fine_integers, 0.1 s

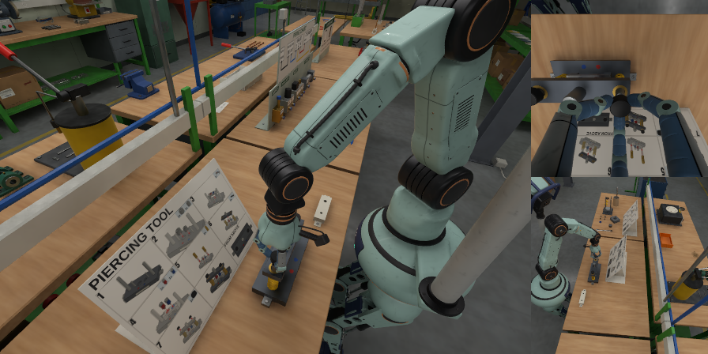R 294 282 173, -1 1 -100, 53 85 0, 23, tips 0 -19 146, 18 10 146, -16 9 146. Base. Camera 219 599 704, 25 -71 -66, -93 -37 4
29393,28214,17281,-8578,-30101,-40,2304,0,-1894,14555,1846,1020,14561,-1605,926,14571,0,0,0

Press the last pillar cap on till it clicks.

29512,28257,15681,-8552,-30004,73,751,0,-344,13755,-152,-103,13445,340,-146,13452,3,13,-1
